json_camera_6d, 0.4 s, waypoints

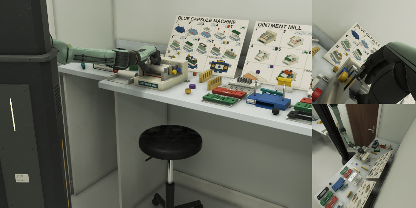R -11 -177 1777, 45 52 73, 41 -84 35, 32, tips 20 30 149, 31 81 150, 9 81 150, -14 51 68. Base. Camera 533, -1 -94 -35
{"arm": {"position": [-0.011, -0.177, 1.777], "rotation": [-0.797, -0.141, 0.588, 0.407, -0.844, 0.349], "gripper": 0.032, "thumb": [0.020, 0.030, 0.149], "index": [0.031, 0.081, 0.150], "middle": [0.009, 0.081, 0.150], "ring": [-0.014, 0.051, 0.068]}, "base": [0.000, 0.000, 0.000]}

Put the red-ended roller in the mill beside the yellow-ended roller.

{"arm": {"position": [-0.040, -0.230, 1.742], "rotation": [-0.796, -0.144, 0.587, 0.443, -0.801, 0.404], "gripper": 0.043, "thumb": [0.020, 0.024, 0.149], "index": [0.031, 0.087, 0.150], "middle": [0.009, 0.087, 0.149], "ring": [-0.014, 0.048, 0.079]}, "base": [0.000, 0.000, 0.000]}
